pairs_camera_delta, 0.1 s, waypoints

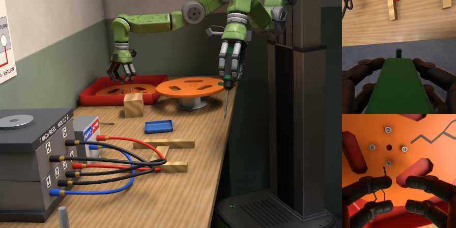R -218 -135 2324, -4 97 25, 81 18 -56, 16, tips 19 -16 131, 18 16 131, -18 16 130, -18 -16 131. L 174 -113 1547, -13 99 -9, 30 12 95, 35, tips 19 25 146, 18 -26 146, -18 -25 146, -18 24 146. Base. Camera 617, -7 -95 -30

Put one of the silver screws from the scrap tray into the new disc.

R: position x=-10 y=+19 z=+21 rotation rx=+0.4 ry=+4.3 rz=-2.4 grip=-1 thumb thumb_x=+0 thumb_y=+0 thumb_z=+0 index index_x=+0 index_y=+0 index_z=-1 middle middle_x=+0 middle_y=+0 middle_z=-1 ring ring_x=+0 ring_y=+0 ring_z=-1 | L: position x=+0 y=+0 z=-1 rotation rx=+0.0 ry=+0.2 rz=-0.1 grip=-15 thumb thumb_x=-1 thumb_y=-36 thumb_z=-18 index index_x=+2 index_y=+49 index_z=-29 middle middle_x=+2 middle_y=+48 middle_z=-29 ring ring_x=+2 ring_y=-47 ring_z=-29 | base forward=+0 left=-1 turn_left=+0.0
